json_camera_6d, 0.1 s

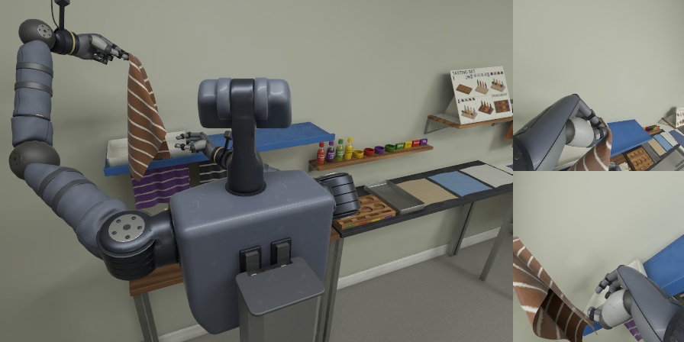R -267 -102 1093, -99 2 -11, -10 -66 75, 16, tips 15 25 124, 16 69 125, 6 44 74, -10 40 66, -21 39 60. L -390 -341 932, 83 28 49, 27 55 -79, 0, tips 14 -41 124, 17 -52 126, 6 -45 63, -11 -43 56, -22 -42 51. Base. Camera 1816, -1 -89 -45
{"right": {"position": [-0.267, -0.102, 1.093], "rotation": [0.062, -0.753, -0.655, -0.096, -0.657, 0.747], "gripper": 0.016, "thumb": [0.015, 0.025, 0.124], "index": [0.016, 0.069, 0.125], "middle": [0.006, 0.044, 0.074], "ring": [-0.010, 0.040, 0.066], "little": [-0.021, 0.039, 0.060]}, "left": {"position": [-0.390, -0.341, 0.932], "rotation": [0.493, -0.783, -0.379, 0.275, 0.553, -0.786], "gripper": 0.000, "thumb": [0.014, -0.041, 0.124], "index": [0.017, -0.052, 0.126], "middle": [0.006, -0.045, 0.063], "ring": [-0.011, -0.043, 0.056], "little": [-0.022, -0.042, 0.051]}, "base": [0.000, 0.000, 0.000]}

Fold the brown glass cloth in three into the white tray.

{"right": {"position": [-0.268, -0.100, 1.092], "rotation": [0.060, -0.753, -0.655, -0.088, -0.658, 0.748], "gripper": 0.016, "thumb": [0.015, 0.025, 0.124], "index": [0.015, 0.069, 0.125], "middle": [0.006, 0.043, 0.074], "ring": [-0.010, 0.040, 0.066], "little": [-0.021, 0.039, 0.060]}, "left": {"position": [-0.390, -0.342, 0.932], "rotation": [0.493, -0.783, -0.379, 0.274, 0.553, -0.787], "gripper": 0.000, "thumb": [0.016, -0.051, 0.122], "index": [0.018, -0.041, 0.122], "middle": [0.006, -0.045, 0.063], "ring": [-0.011, -0.043, 0.056], "little": [-0.021, -0.042, 0.051]}, "base": [0.000, 0.000, -0.001]}
